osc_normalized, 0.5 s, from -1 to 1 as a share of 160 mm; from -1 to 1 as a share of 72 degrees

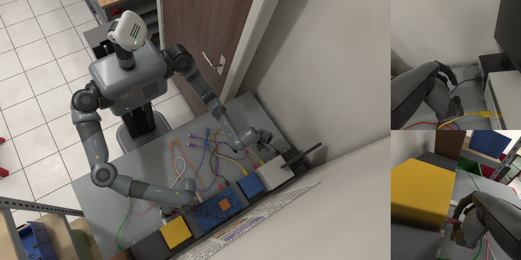R 611 -132 39, 29 -2 -96, -26 -96 -6, 0, tips 16 35 108, 25 55 110, 6 45 63, -14 43 56. L 578 431 121, 38 5 -92, 33 -94 9, 13, tips 17 -26 108, 26 -67 109, 6 -44 74, -13 -40 67. Base. Camera 674 -149 1342, -26 25 -93, 53 84 7

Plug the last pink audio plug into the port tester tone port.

[0.046, 0.005, 0.002, 0.000, 0.000, 0.000, 1.00, 0.005, 0.019, -0.022, -0.003, -0.019, -0.022, 0.000, 0.000, 0.000, 0.000, 0.000, 0.000, 0.000, 0.000, 0.000, 0.000, 0.000, 0.000, 0.73, 0.000, 0.000, 0.000, 0.000, 0.000, 0.000, 0.000, 0.000, 0.000, 0.000, 0.000, 0.000, 0.000, 0.000, 0.000]
